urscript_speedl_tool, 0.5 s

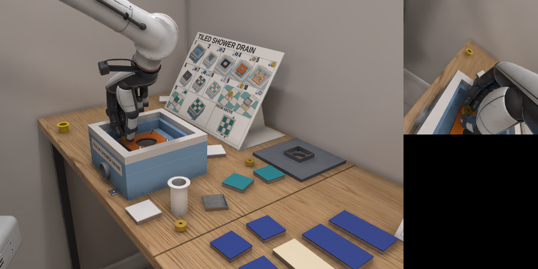R -188 393 888, -1 100 0, -58 -1 81, 14, tips 21 48 176, 33 84 177, 9 84 178, -14 57 86, -30 57 78. Base. Camera 492, 0 41 91, 100 -1 0

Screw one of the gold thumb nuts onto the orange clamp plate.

speedl(in_tool([0.002, 0.001, 0.001, -0.01, 0.01, 1.42]), a=5)
rq_move(254)
set_thumb([0.000, 0.000, 0.000])
set_index([0.000, 0.000, 0.000])
set_middle([0.000, 0.000, 0.000])
set_ring([0.000, 0.002, -0.009])
set_little([-0.001, 0.002, -0.005])
set_base([0.000, 0.000, 0.000])
